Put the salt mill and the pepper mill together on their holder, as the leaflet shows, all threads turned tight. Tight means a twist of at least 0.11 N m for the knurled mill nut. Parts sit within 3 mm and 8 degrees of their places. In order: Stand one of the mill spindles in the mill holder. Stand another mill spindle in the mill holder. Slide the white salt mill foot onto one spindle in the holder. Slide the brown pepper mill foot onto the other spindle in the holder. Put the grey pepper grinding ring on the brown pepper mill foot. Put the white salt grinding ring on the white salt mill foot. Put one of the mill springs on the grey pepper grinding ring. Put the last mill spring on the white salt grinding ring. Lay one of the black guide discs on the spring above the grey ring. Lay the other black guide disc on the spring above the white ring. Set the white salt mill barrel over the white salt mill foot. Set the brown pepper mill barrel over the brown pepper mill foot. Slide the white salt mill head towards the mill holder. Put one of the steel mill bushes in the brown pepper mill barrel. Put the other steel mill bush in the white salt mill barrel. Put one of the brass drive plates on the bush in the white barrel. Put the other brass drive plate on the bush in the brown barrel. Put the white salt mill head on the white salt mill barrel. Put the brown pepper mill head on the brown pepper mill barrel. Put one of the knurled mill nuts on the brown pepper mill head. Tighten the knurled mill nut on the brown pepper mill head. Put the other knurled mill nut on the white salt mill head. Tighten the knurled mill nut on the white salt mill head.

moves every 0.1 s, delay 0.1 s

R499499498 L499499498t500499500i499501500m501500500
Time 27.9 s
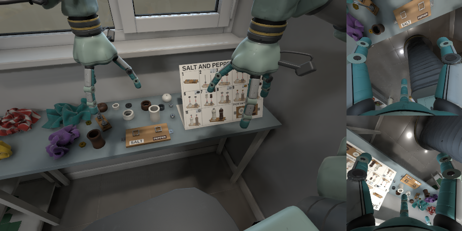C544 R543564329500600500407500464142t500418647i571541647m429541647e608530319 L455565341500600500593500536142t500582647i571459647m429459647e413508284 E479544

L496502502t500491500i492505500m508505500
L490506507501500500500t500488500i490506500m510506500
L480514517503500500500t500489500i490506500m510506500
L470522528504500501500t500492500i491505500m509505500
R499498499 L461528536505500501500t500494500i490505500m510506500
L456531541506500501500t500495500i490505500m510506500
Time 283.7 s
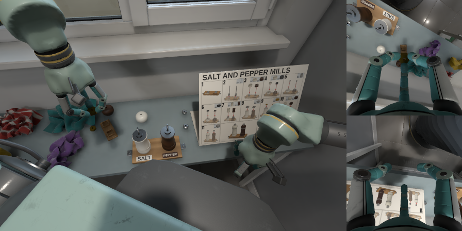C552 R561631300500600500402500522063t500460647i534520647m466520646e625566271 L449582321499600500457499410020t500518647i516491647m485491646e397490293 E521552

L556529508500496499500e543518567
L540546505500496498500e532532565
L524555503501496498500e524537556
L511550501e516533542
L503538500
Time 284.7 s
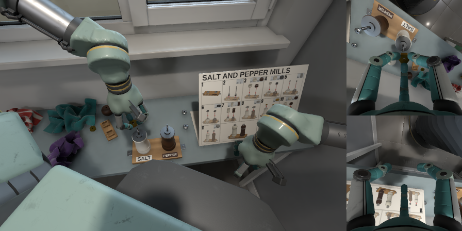C552 R561632299500600500402500522063t500460647i534520647m466520646e624566271 L468604324500600500462500407020t500518647i516491647m485491646e412503320 E521552

hold
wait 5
L503502497500498500500
L506506495
L507511495500498500500
L505514496
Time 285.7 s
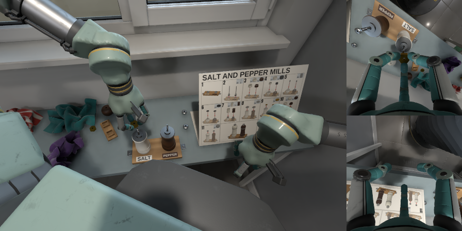C552 R561632299500600500402500522063t500460647i534520647m466520646e624566271 L469606323500600500464500407020t500518647i516491647m485491646e414504322 E521552

L503512498500499500500
L501509498
hold
hold
hold
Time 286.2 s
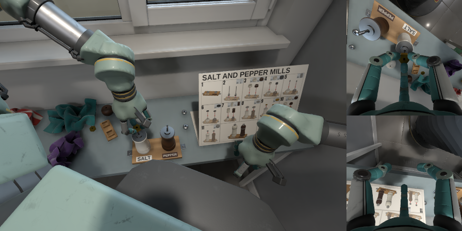C552 R561632299500600500402500522063t500460647i534520647m466520646e624566271 L470610323500600500465500406020t500518647i516491647m485491646e416506325 E521552

hold
L500505499
L501511499
L501517499
L501520499
L500517499
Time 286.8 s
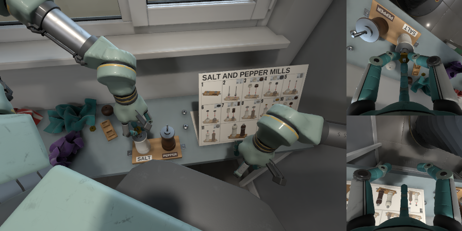C552 R561632299500600500402500522063t500460647i534520647m466520646e624566271 L470615323500600500465500406020t500518647i516491647m485491646e418509328 E521552

L500513498
hold
hold
hold
L500499499
hold
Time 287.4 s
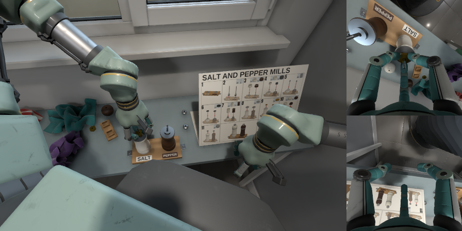C552 R561632299500600500402500522063t500460647i534520647m466520646e624566271 L470618323500600500465500406020t500518647i516491647m485491646e419511330 E521552

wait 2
Lt500494497i492505496m508504496
L500498499t500498499i497502499m503502499
L500497499t500501500i501500500m499500500
L500495499t500502500i502499500m498499500
L500488498t500503500i503498500m497498500
L500479498t500504500i504498500m496498500
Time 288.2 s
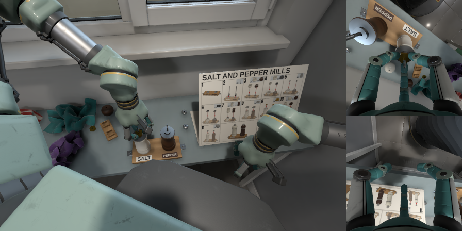C552 R561632299500600500402500522063t500460647i534520647m466520646e624566271 L470617323500600500465500406024t500520647i517490647m483490647e418511329 E521552

L500471498t500507500i506496500m494496500e488488486
L500469498m495497500e483492486
L500476498e486497491
Le493499496
hold
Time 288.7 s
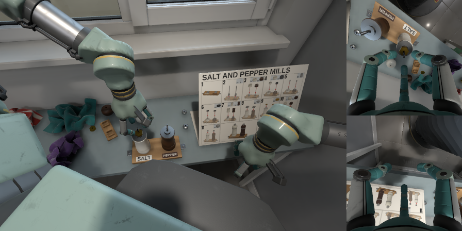C552 R561632300500600500402500522063t500460647i534520647m466520646e625566271 L470607323500600500465500406038t500527647i523486647m477486647e413507324 E521552

hold
hold
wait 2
L498498500501500500500
L495497504502499500500
L491496508503498501500
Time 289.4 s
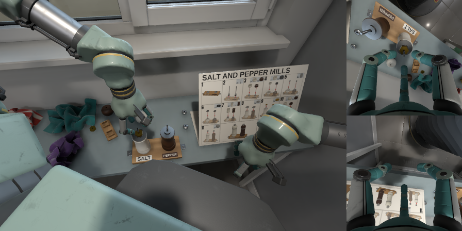C552 R561632299500600500402500522063t500460647i534520647m466520646e624566271 L470607323500600501465501406038t500527647i523486647m477486647e412507324 E521552

L487495512503496501500
L482493515504495502500e489494489
L477491519505493502500e485493485
L472490521506492502500e482492482
L467489523507491502500e479493479
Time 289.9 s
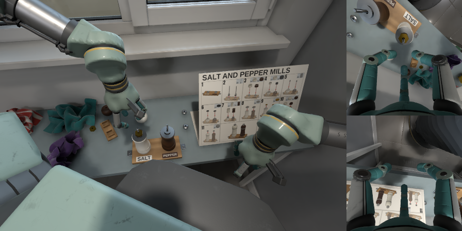C552 R561632299500600500402500522063t500460647i534520647m466520646e624566271 L462605330498600506472505404038t500527647i523486647m477486647e406505318 E521552

L462488524507490502500e476494476
L458488524507489502500e474496474
L454488522507488502500
L451488521507487502500
L448490518506487502500
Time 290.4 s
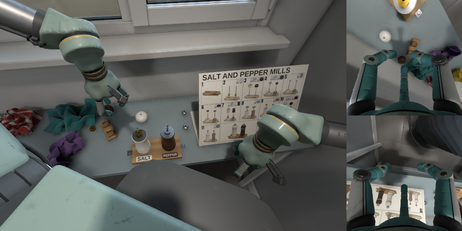C552 R561632299500600500402500522063t500460647i534520647m466520646e625566271 L445600340494599515487514402038t500527647i523486647m477486647e394504307 E521552

L446492516505487501500
L445496512504487500500
L446500508503487500500
L448505504502488499500e471521471
L451509501501489499500e471526473
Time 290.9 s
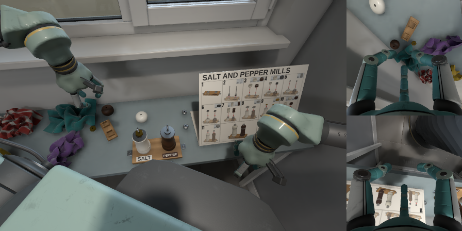C552 R561632300500600500402500522063t500460647i534520647m466520646e625566271 L423600345492598519504519402038t500527647i523486647m477486647e381509293 E521552

L455514499500490498500e472532476
L460519497499491497500e475535480
L466524496498493497500e477537483
L472527495497494496500e480540487
L478530495496496496500e483540491
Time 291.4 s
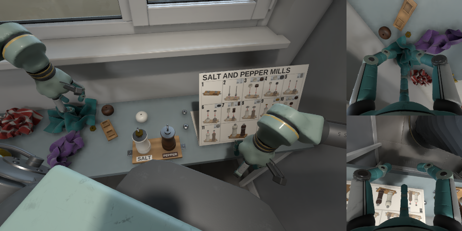C552 R561631300500600500402500522063t500460647i534520647m466520646e625566271 L407608345494598517517517403038t500527647i523486647m477486647e371522283 E521552

L484531495496498496500e486543495
L490532496495500497500e489543500
L495532497495501497500e493542505
L500532499495502498500e495537507
L503530500496504498500e499535511
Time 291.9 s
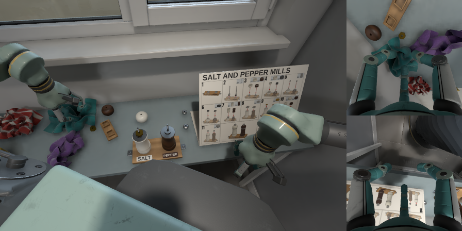C552 R561632300500600500402500522063t500460647i534520647m466520646e625566271 L403621344500600510519510402038t500527647i523486647m477486647e367538282 E521552

L506527501496505498500e502531514
L507524503496505499500e502527514
L508521503496506500500e504523516
L508519504497506500500e505521517
L508516504497506500500e506518517
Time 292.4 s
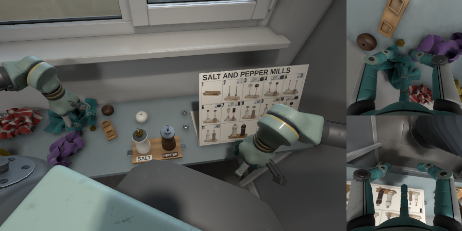C552 R561631300500600500402500522063t500460647i534520647m466520646e625566271 L405631345502600504511504401038t500527647i523486647m477486647e367548287 E521552

L508513504497505501500e506515516
L507510504498505501500e506512515
L506508504498505501500e507510513
L505506503499504501500
L504504503499503501500
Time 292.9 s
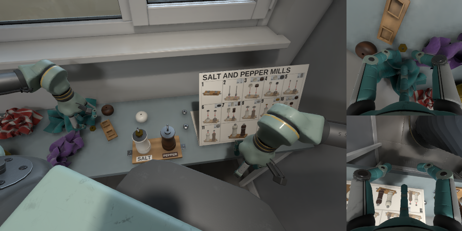C552 R561631300500600500402500522063t500460647i534520647m466520646e625566271 L408636347501600500504500400038t500527647i523486647m477486647e369553292 E521552

L503502502
L502501501500502501500
hold
hold
hold
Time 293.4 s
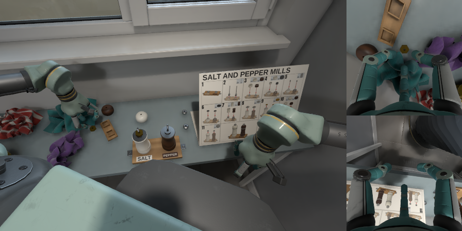C552 R561632300500600500402500522063t500460647i534520647m466520646e625566271 L408638348500600500502500400038t500527647i523486647m477486647e370554294 E521552

L501507498t500499500i499501500m501501500
L500517498t500496499i495503498m505503498
L500527497t500498500i498502500m502501500
L499530498t500496499i495503499m504502499
L499526498t500500501i501500501m499500501
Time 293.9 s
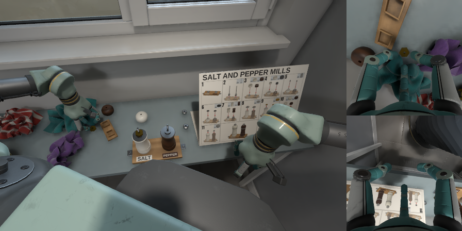C552 R561632300500600500402500522063t500460647i534520647m466520646e625566271 L408645347500600500502500400032t500524646i521488646m479488646e371556295 E521552

L500519498
Lt500501500
L501504498i501499500
L501501499
Lm500499500
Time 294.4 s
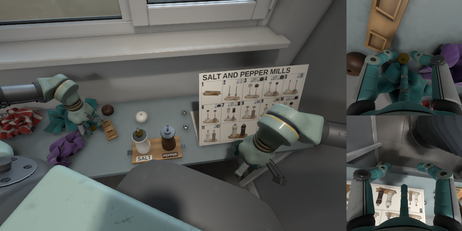C552 R561632300500600500402500522063t500460647i534520647m466520646e625566271 L408650347500600500502500400032t500524646i521488646m479489647e372558296 E521552

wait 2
Lt500496500i496502500m504502500
hold
Lt500496500m504502500
Lt500496500i496502500m504502500
Lt500496500i496502500m504502500
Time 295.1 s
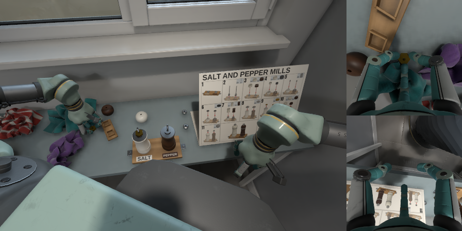C552 R561632300500600500402500522063t500460647i534520647m466520646e625566271 L408650348500600500502500400024t500520646i517490646m483491647e372558297 E521552

Lt500496500i496502500m504502500
Lt500498499i497502499m504501499
Lt500494497i492504496m509504496
Lt500491496i488506494m512506494
Li489506495
Lm511506495
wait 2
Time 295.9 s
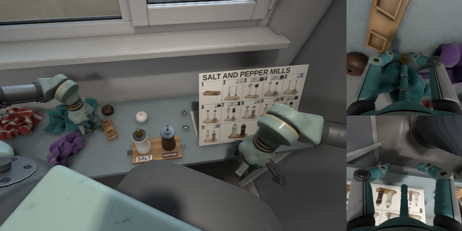C552 R561632300500600500402500522063t500460647i534520647m466520646e625566271 L408650348500600500502500400020t500518646i516491646m484491646e372558297 E521552

L500491498
L502481498
L513467496500502500500
L527457493500504500500
L543455489500506500500
L553458486500507500500
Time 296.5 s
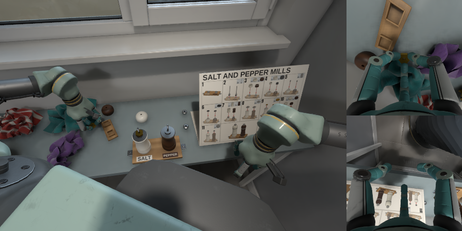C552 R561631300500600500402500522063t500460647i534520647m466520646e625566271 L415638346500600500498500400020t500518646i516491647m484491646e371556296 E521552

L559462484500508500500
L561464484500508500500
L562465484500508500500
L562465484500508500500
L562464483500507500500
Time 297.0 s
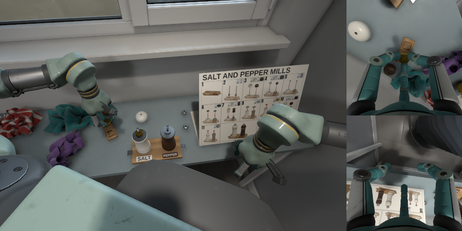C552 R561632300500600500402500522063t500460647i534520647m466520646e625566271 L439624340500600500487500401020t500518646i516491647m484491646e378561306 E521552

L562464483500507500500
L562464483500507500500
L562464484500508500500
L562464484499508500500
L562464484499508500500
